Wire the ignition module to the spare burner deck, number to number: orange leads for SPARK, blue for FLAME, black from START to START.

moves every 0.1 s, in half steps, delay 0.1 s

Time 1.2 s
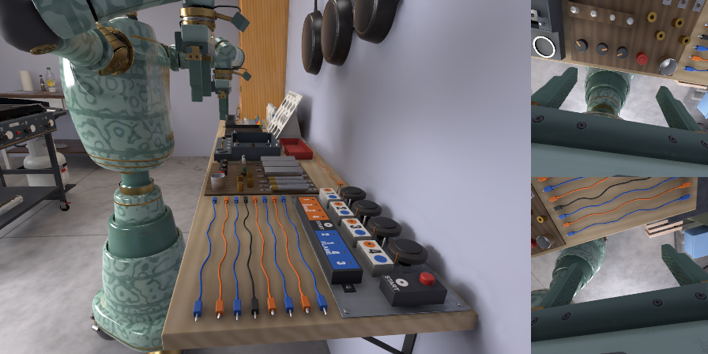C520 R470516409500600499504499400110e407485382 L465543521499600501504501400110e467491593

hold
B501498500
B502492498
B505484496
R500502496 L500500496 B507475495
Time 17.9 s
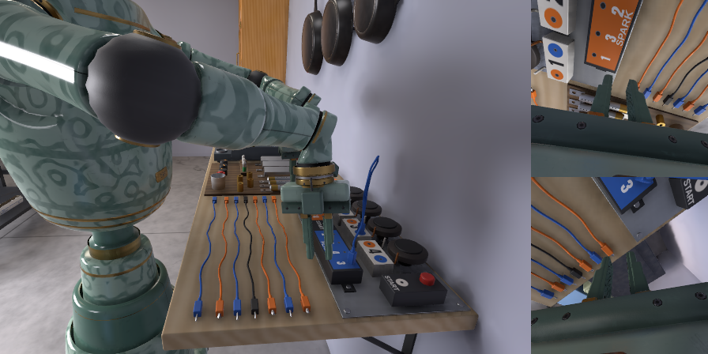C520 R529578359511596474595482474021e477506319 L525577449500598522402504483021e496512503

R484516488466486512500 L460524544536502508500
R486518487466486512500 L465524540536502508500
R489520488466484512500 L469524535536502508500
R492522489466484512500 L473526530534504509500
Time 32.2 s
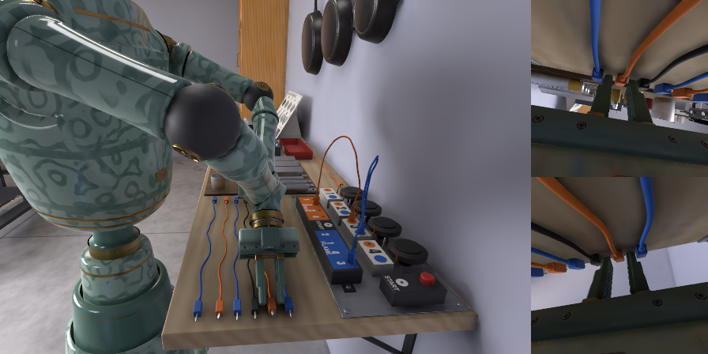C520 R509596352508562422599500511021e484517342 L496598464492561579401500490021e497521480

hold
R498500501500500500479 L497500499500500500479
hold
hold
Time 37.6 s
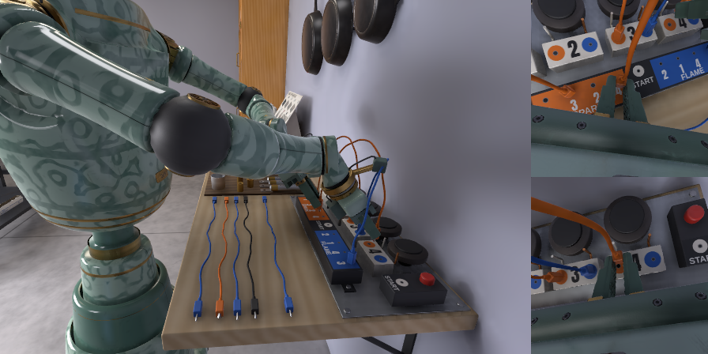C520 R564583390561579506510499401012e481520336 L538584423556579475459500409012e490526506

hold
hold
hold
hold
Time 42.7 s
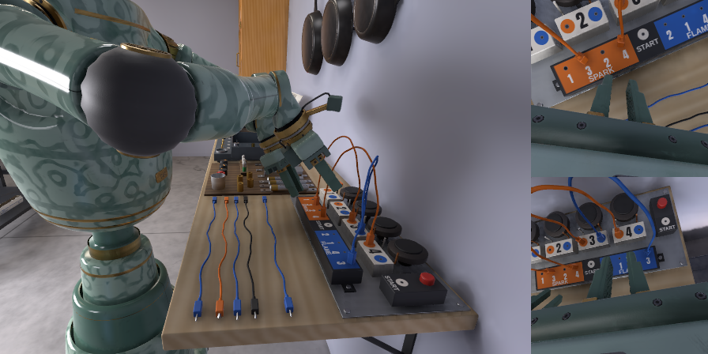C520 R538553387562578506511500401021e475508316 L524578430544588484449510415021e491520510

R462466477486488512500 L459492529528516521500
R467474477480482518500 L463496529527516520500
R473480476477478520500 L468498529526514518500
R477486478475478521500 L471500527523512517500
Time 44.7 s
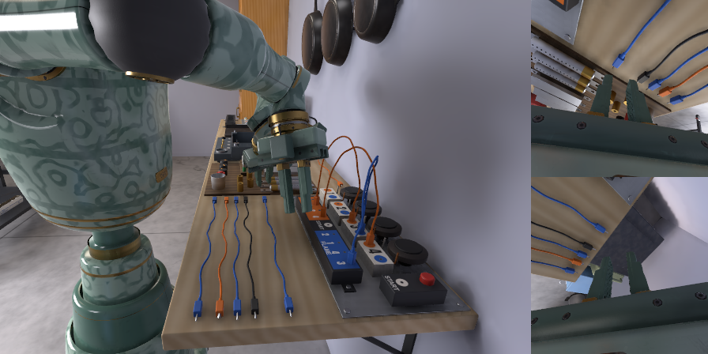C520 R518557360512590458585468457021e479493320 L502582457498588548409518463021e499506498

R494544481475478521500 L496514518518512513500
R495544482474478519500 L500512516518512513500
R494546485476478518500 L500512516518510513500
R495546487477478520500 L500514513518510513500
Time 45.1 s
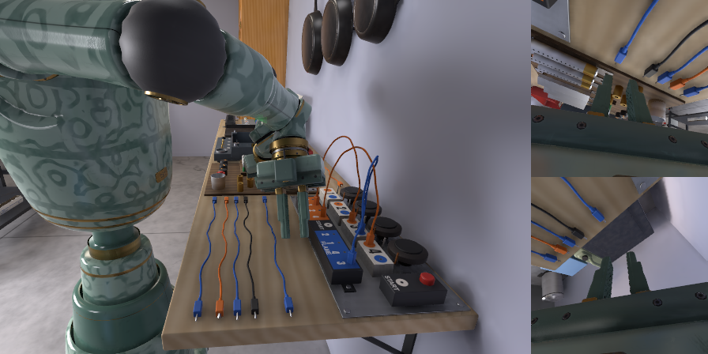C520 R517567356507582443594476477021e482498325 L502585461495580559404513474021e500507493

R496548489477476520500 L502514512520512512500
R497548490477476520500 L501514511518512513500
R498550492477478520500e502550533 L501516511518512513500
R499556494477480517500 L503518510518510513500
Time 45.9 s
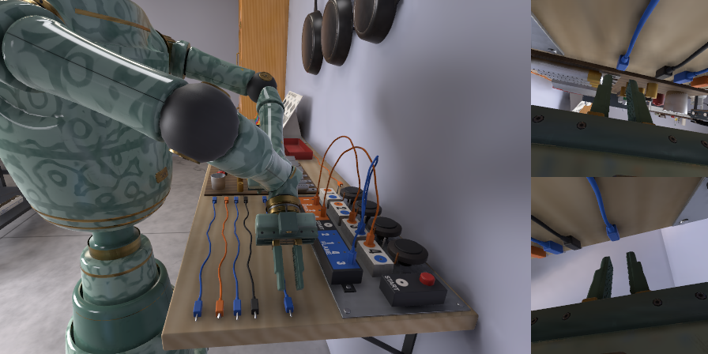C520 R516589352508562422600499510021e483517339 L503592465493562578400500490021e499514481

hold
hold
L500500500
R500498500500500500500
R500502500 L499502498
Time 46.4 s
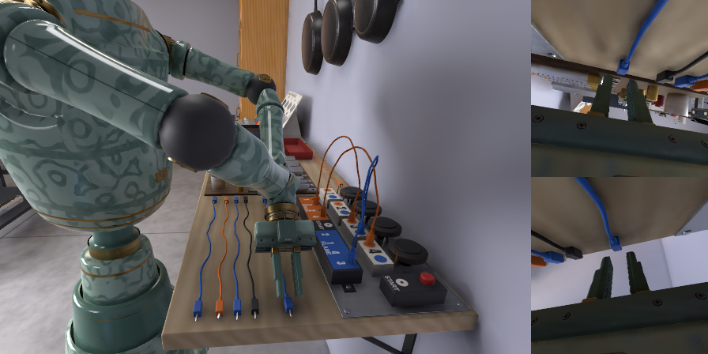C520 R516592352509562422599500511021e482520340 L503593466492562578400500490021e499515480

R499510503 L501510497e495516498
R498518505 L500518496502502499500
R499518503 L499520498
R500514500 L500516500
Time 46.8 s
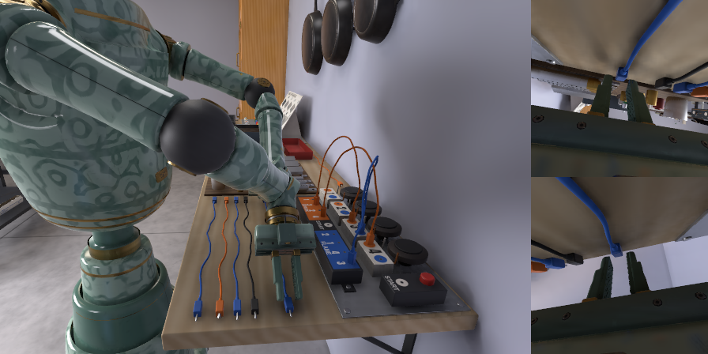C520 R516595353509562422599500511021e482521341 L503596465493561579400500491021e498518480

R500508500 L500508500
R498504501 L500504500
R498502501
hold
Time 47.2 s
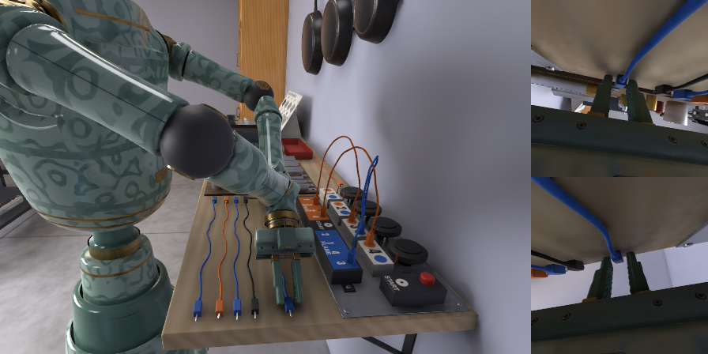C520 R516596353509562422599500511021e481523342 L503598465493561579400500491021e497520479

hold
R500498500500500500479 L498498501500500500479
hold
hold
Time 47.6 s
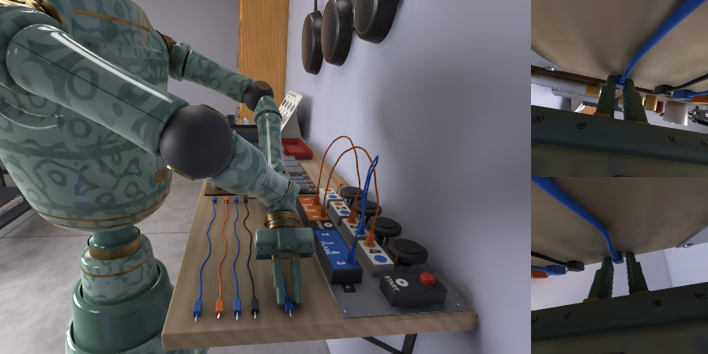C520 R516596353509562422599500511012e481523342 L503598465493561579400500491012e497520479

hold
R500492500 L499492498
R503470501503500501500 L503470496497500499500
R509450500508502498500 L507450492490498499500
R519440497519508494500 L510440485480498497500
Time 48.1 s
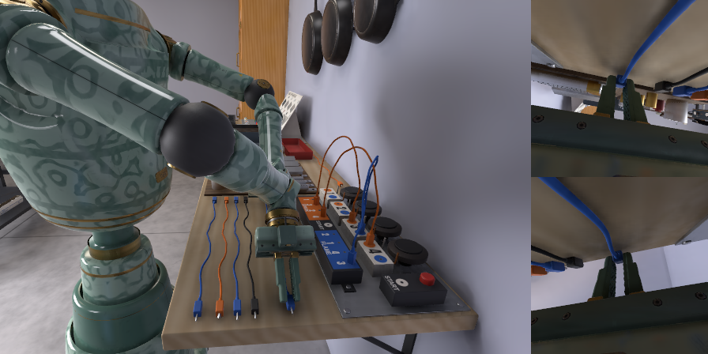C520 R517594353509562422599500511012e482521341 L504595465494562578400501491012e498518480

R527440495530512493500 L514440479470496496500
R534444491535512492500 L517444473467496493500e503466555
R536448487534512491500 L519450469467496493500
R540452485534512491500 L521452463467498493500
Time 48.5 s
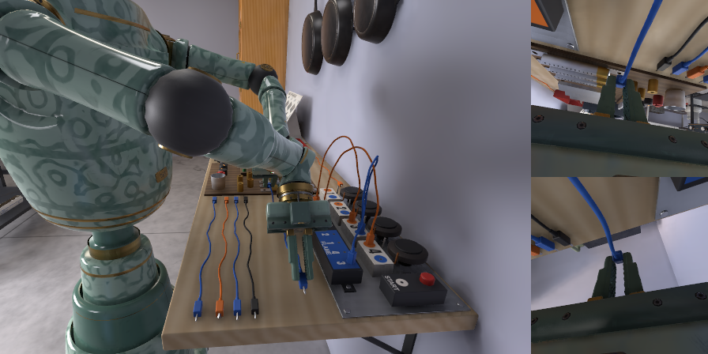C520 R522582352507576435600494504012e482512331 L507583460494576564401502489012e500508489

R544452485535512490500 L523452458465498494500
R548454483535512490500 L524454453465498494500
R550456484535512490500 L527456449465496494500
R552460483534512491500 L529460445467496493500
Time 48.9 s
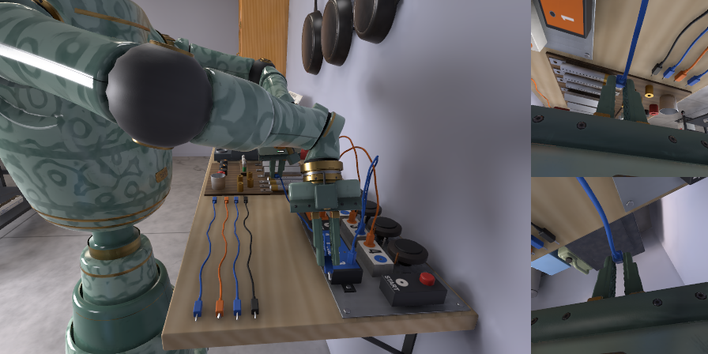C520 R531572348507590456599488492012e478507321 L512573451497590543401503486012e500504497

R551462486534512491500 L527464442465496494500
R551466488535512490500 L528468439464498492500e495518507
R549472494535514490500 L530472438464498492500
R546478497534514491500 L529478436464496492500
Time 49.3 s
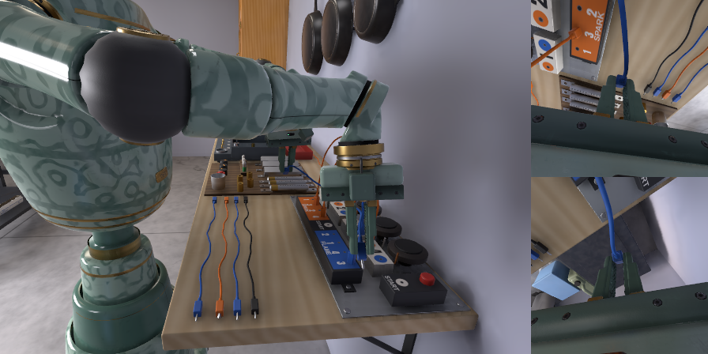C520 R542564345510597480597486480012e476505317 L518566439500598519402504482012e499505499

R545482503534512491500 L530484434464496492500
R542488509535512490500 L529490432464498492500
R536494517535512490500 L529494432466498491500
R532500521535512490500 L527500433466498491500
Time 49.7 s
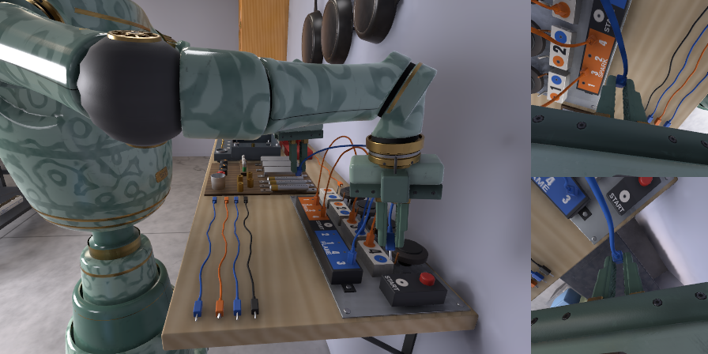C520 R552561346515599504593487467012e476506317 L524562425505600493402503479012e498510498

R529506528535512490500 L528506435464496492500
R524510535535512490500 L528512435464496492500
R520516541534512491500 L528518435464498492500
R517522548534514491500 L527524437464498492500
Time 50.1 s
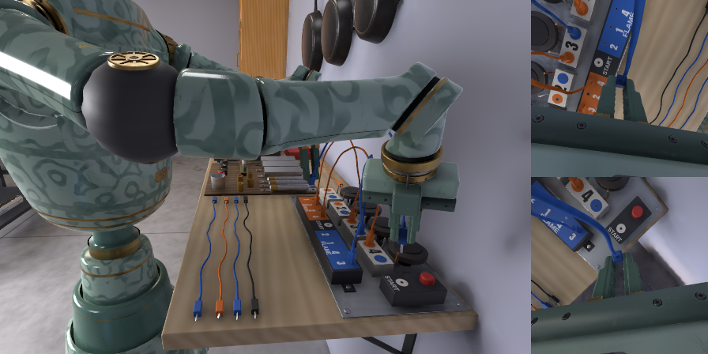C520 R558562352523593527589491456012e475511318 L531563411511594469403503476012e496519495

R514528554534514491500 L526532436464496492500
R510538565531510490500 L531542431467496493500
R512548571526508493500 L534552424474498494500
R511556569516506496500 L537558430485498497500
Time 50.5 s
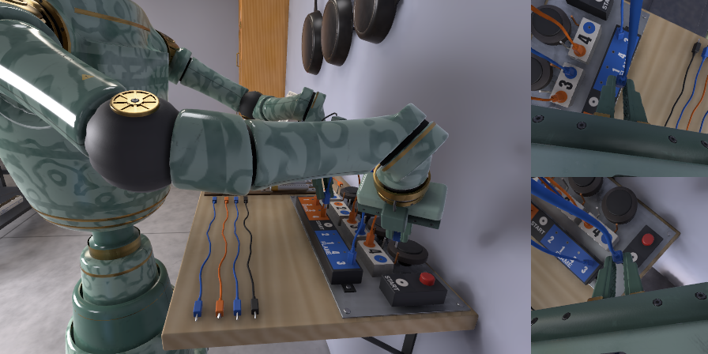C520 R561568364532583546584497446012e473519320 L537570397515583446404500473012e492530489

R509556559 L534556441
R508544539 L524546460499500498500
R504528520 L514532476
R502512508 L506516490
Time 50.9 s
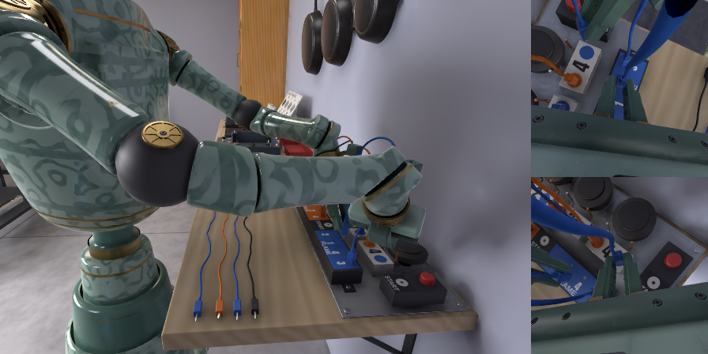C520 R564580376534579551583500444012e475526329 L544581385517579441404500473012e491533474

hold
hold
R497500499
hold
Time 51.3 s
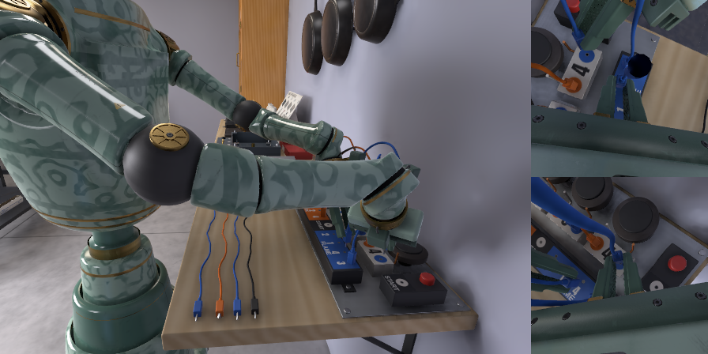C520 R564581377535579551583500444012e475527330 L545583383517579441404500473012e490534472

hold
hold
hold
hold
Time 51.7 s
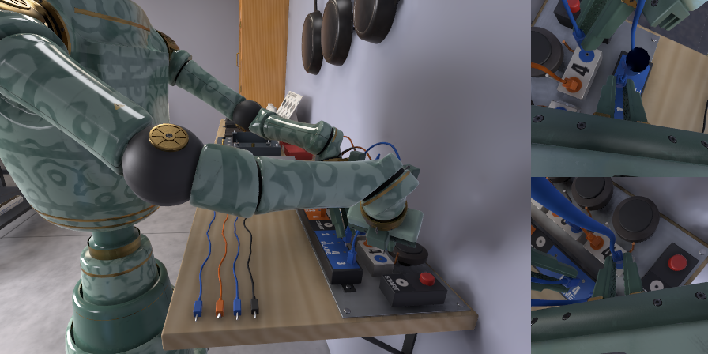C520 R564582377535579551583500444012e475527330 L545583383517579441404500473012e490533472

hold
R496506500 L496506502
R493516499 L495514503
R496518502 L497518499
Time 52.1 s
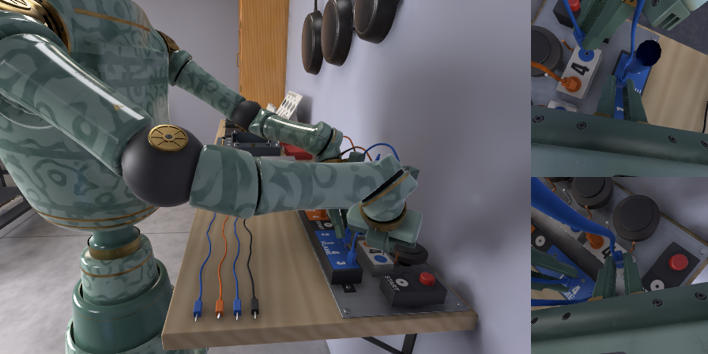C520 R563583377534579551583500444012e475527330 L545584384517579441404500473012e490534472

R503518505 L502518495
R502526504 L500526496
R500534500 L500534500
R500546500 L500542500
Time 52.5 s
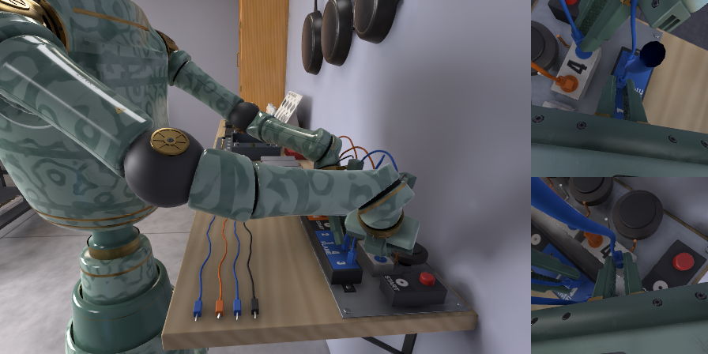C520 R563586377535578551583500444012e475528332 L545588383518579441404501472012e489535470

R502540499 L500542500
R502540499 L500536500
R502532499 L500534500
R502520499 L500522500
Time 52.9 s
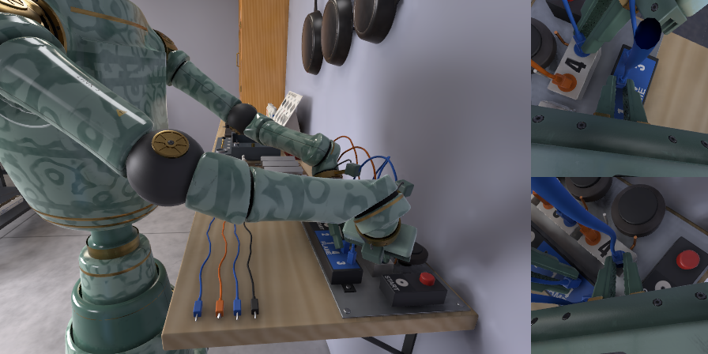C520 R563588377536577552583499444012e475530335 L545589383518577439404501472012e488536469

R502508499 L500508500
R502500499 L500502500
R502496499 L500498500
L500496500
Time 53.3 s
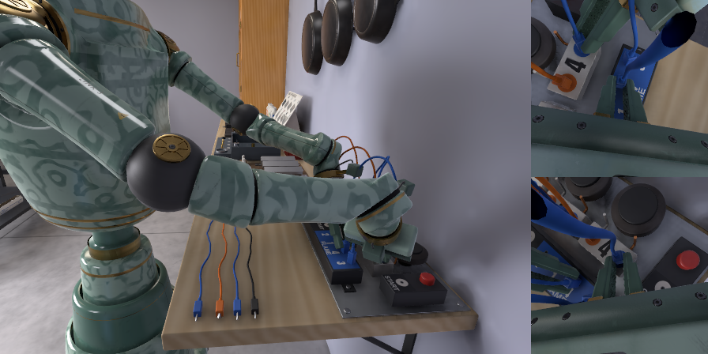C520 R563588377535578552583500444012e475530333 L545589383517578440404500473012e488536470

hold
hold
hold
hold
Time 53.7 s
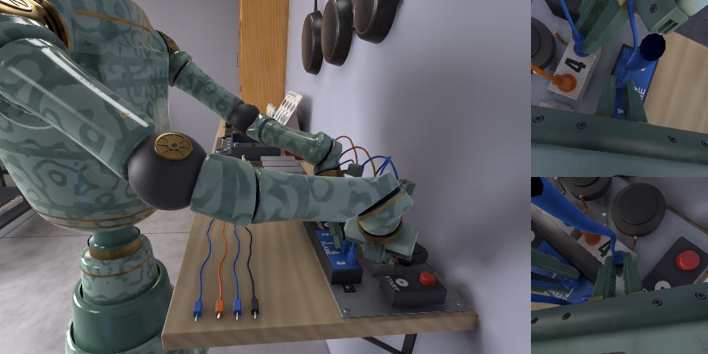C520 R563588377534579551583500444012e475530333 L545589383517579441404500473012e489536470

hold
hold
R498498501500500500500 L498498501
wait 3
R500498500500500500510 L500498500500500500510
R500498500500500500509 L500498500500500500509
L498500501
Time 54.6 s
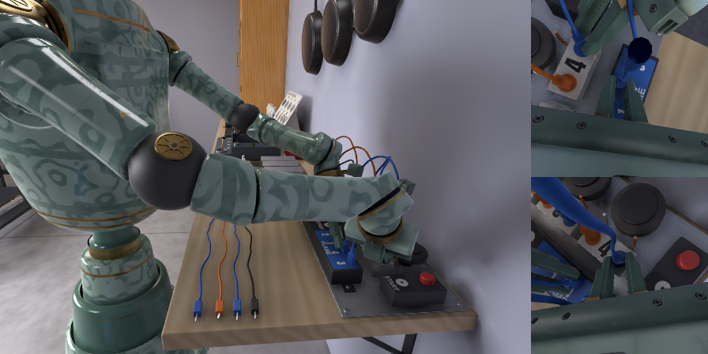C520 R563588377534579551583500444022e475529333 L545589383517579441404500473022e489536470

R498500501
R496496497 L497498504
R490476485499500498500 L488484511
R480456472 L473470522
